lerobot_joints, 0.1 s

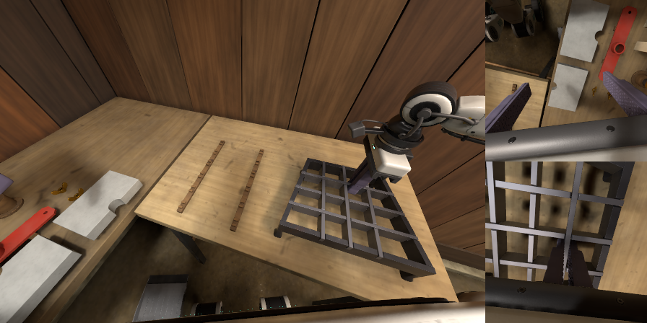R joints 97 73 -99 117 -89 87 -23, 391 -336 60, 1 1 -100, 92 -38 0, 8. L joints 6 109 25 115 122 -108 34, 300 390 277, 0 0 -100, 0 100 0, 128. Torso joints 298. Base. Head -4 48. Camera 148 -5 465, 67 -5 -74, -7 -100 0
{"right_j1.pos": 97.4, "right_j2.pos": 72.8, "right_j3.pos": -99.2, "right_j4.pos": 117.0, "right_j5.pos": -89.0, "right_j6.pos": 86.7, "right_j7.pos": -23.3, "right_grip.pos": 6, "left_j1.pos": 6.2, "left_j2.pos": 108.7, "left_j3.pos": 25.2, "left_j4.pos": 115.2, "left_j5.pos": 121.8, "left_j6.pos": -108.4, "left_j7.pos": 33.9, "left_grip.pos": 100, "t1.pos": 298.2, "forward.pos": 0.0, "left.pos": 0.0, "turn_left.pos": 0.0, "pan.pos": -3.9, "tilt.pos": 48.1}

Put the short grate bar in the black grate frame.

{"right_j1.pos": 97.3, "right_j2.pos": 72.8, "right_j3.pos": -99.2, "right_j4.pos": 117.1, "right_j5.pos": -89.1, "right_j6.pos": 86.6, "right_j7.pos": -23.3, "right_grip.pos": 20, "left_j1.pos": 6.2, "left_j2.pos": 108.7, "left_j3.pos": 25.2, "left_j4.pos": 115.2, "left_j5.pos": 121.9, "left_j6.pos": -108.4, "left_j7.pos": 33.9, "left_grip.pos": 100, "t1.pos": 298.1, "forward.pos": 0.0, "left.pos": 0.0, "turn_left.pos": 0.0, "pan.pos": -3.9, "tilt.pos": 48.1}
